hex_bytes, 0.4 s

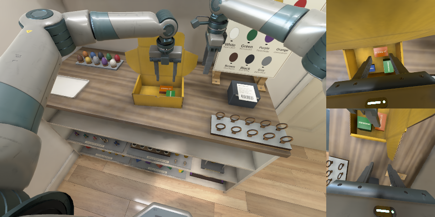R 198 375 593, 0 100 8, 9 -8 99, 53. L 13 427 579, 2 98 17, 100 0 -9, 67. Base. Head 13 48. Camera 528, 0 75 66, 100 0 0

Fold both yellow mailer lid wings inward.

7F8A0F7497428027FD9578F174938C8126F6803D0E800800800800800
